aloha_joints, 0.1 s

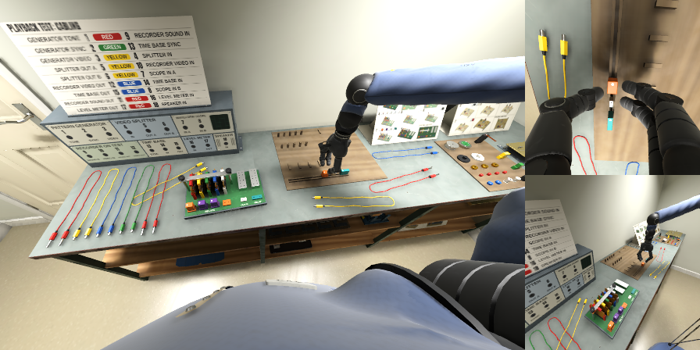R joints 107 59 -121 120 -72 -1 147, 626 -385 88, 0 0 -100, 100 2 0, 29, tips 0 -26 177, 15 25 178, -15 24 178. Torso joints 704. Base. Head -7 52. Camera 130 -17 712, 61 -7 -79, -12 -99 0
[1.871, 1.037, -2.111, 2.087, -1.255, -0.009, 2.564, 0.19, 0.000, -0.026, 0.177, 0.015, 0.025, 0.178, -0.015, 0.024, 0.178, 0.704, 0.000, 0.000, 0.000, -0.122, 0.903]

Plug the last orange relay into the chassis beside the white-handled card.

[1.865, 1.036, -2.112, 2.085, -1.251, -0.014, 2.562, 0.19, 0.000, -0.026, 0.177, 0.015, 0.025, 0.178, -0.015, 0.025, 0.178, 0.704, 0.000, 0.000, 0.000, -0.122, 0.903]
